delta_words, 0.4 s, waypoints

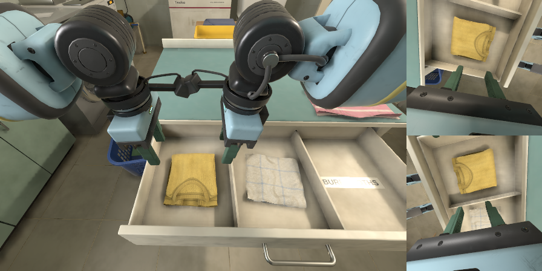R 49 278 218, -10 99 4, 0 -4 100, 50. L -100 282 217, 10 99 4, -2 4 -100, 51. Base. Head 0 48. Camera 1150, 0 74 67, 100 0 0

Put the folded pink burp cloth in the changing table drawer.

R right 14 up 26 near 6 tipnear 2 cw 1 tipright 2 close 13 L left 2 up 28 near 6 tipnear 2 tipleft 1 close 14 B500500500
